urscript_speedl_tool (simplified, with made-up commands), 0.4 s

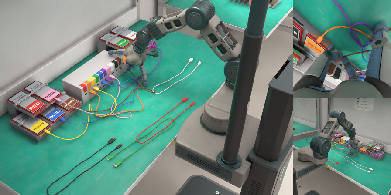R -96 1146 1575, -36 90 25, -57 0 -82, 0, tips 0 -8 157, 117 0 144, 0 9 158, -117 0 145. Base. Camera 1201, 0 64 77, 100 0 0

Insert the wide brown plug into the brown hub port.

speedl(in_tool([-0.015, -0.001, 0.005, 0.00, 0.00, 0.00]), a=5)
rq_move(255)
set_thumb([0.000, -0.007, 0.006])
set_index([-0.021, 0.000, 0.016])
set_middle([0.000, 0.011, 0.011])
set_ring([0.015, 0.000, 0.012])
set_base([0.000, 0.000, 0.000])
